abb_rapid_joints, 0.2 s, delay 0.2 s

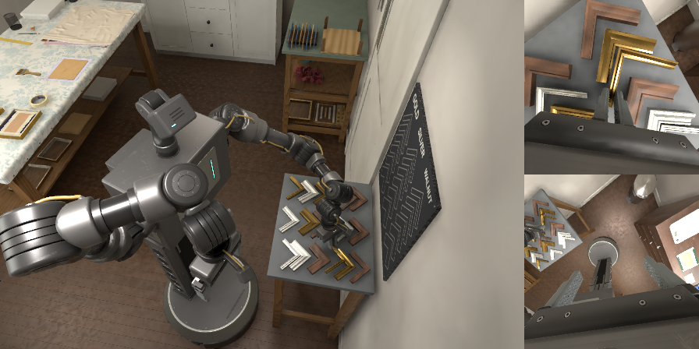R joints 163 25 -126 107 -77 61 158, 394 -234 1475, 0 0 -100, 0 -100 0, 110. L joints 44 35 -52 90 -76 -41 93, 550 250 912, 27 -11 -96, -46 -89 -3, 11. Torso joints 900. Base. Camera 623 -438 2198, -31 53 -79, 87 49 -1
T_ROB_R: MoveAbsJ [163.3,24.7,-125.6,107.3,-76.9,61.4,158.1], vmax, fine, tool0;
T_ROB_R: g_MoveTo 110.0;
T_ROB_L: MoveAbsJ [43.9,34.5,-51.7,89.5,-76.4,-41.3,93.4], vmax, fine, tool0;
T_ROB_L: g_MoveTo 10.8;
Set_torso [899.8];
Set_base [0.0,0.0,0.0];

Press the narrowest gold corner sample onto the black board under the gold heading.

T_ROB_R: MoveAbsJ [163.3,24.7,-125.8,107.2,-77.0,61.4,157.8], vmax, fine, tool0;
T_ROB_L: MoveAbsJ [33.5,52.2,-46.1,109.5,-55.0,-47.8,81.3], vmax, fine, tool0;
T_ROB_L: g_MoveTo 0.0;
